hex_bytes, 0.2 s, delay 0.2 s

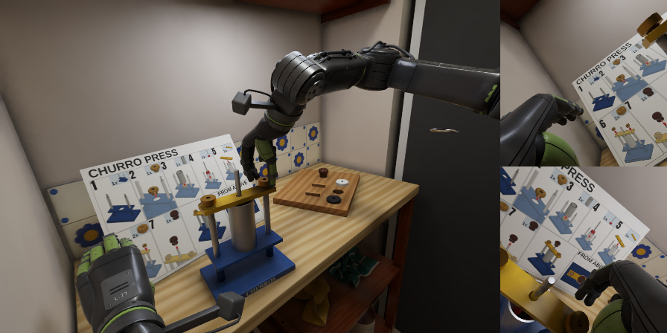R 5 191 478, 0 100 0, -58 0 81, 40, tips 9 16 125, 24 71 125, 6 71 125, -10 40 66, -21 39 59. L -219 276 302, -45 64 63, 37 77 -52, 96, tips 15 12 123, 21 -106 124, 4 -106 125, -13 -107 122, -28 -104 102. Base. Camera 407, -3 32 95, 100 9 0

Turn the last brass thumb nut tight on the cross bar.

7B17487F7800800800A787EB7F4809800800800800800800800800800800800800800800800800800800000800800800800800800800800800800800800800800800800800800
